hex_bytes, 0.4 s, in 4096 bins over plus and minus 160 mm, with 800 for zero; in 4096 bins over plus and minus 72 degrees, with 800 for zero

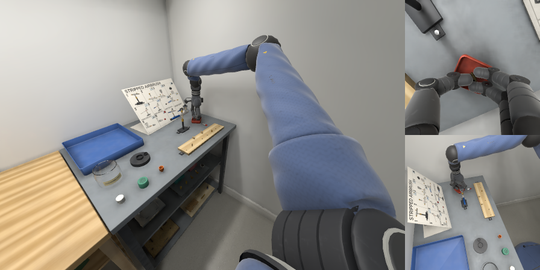R -45 444 919, 0 100 0, -30 0 95, 0, tips 0 -11 158, 15 11 161, -15 3 157. Base. Camera 466, 0 54 84, 100 0 0

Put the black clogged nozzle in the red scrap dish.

8048007FF800800800E8680079380A80085E7FB80089681D800800800
